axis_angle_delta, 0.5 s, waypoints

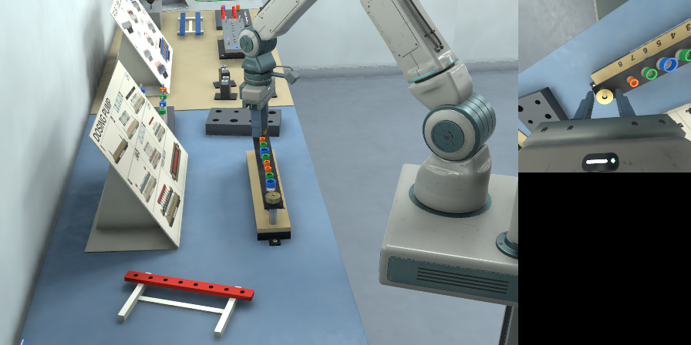R 524 -195 100, -2 1 -100, 4 100 1, 40. Base. Camera 64 1327 844, 26 -84 -48, -96 -29 -1

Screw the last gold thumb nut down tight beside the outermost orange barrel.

position: -0.1 0.0 -0.1; rotation: 0.02 -0.01 1.00 65.8
base: 0.0 0.0 0.0
